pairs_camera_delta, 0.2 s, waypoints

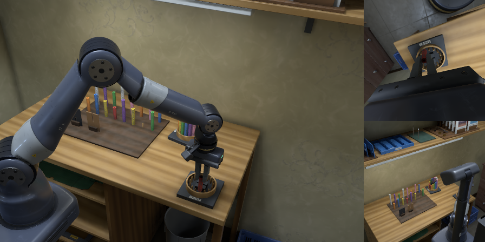R 63 179 1056, -5 83 55, -90 -28 33, 14. Base. Camera 831, 5 -83 -55

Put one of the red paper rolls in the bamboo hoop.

position x=+0 y=+6 z=+5 grip=-2 | base forward=+0 left=+1 turn_left=+0.0
